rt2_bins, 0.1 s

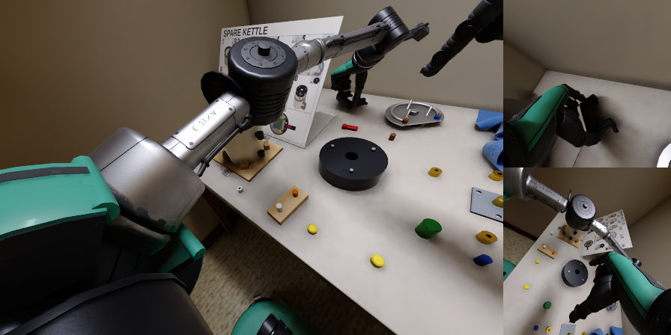R 453 15 255, 0 0 -100, 18 98 0, 72, tips 15 -12 123, 15 106 124, 6 44 74, -10 40 67, -21 39 60. L 777 257 33, -1 1 -100, -60 -80 0, 47, tips 15 -7 125, 15 -93 127, 6 -44 64, -10 -41 57, -21 -41 52. Base. Head 44 34. Camera 191 62 354, 40 58 -71, 66 -72 -20

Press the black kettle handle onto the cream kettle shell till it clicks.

0 128 128 128 128 128 128 65 128 128 128 128 128 128 128 128 128 128 128 128 128 128 128 124 121 134 127 129 118 170 128 128 128 128 128 128 128 127 127 127 127 127 128 127 127 128 128 128 128 128
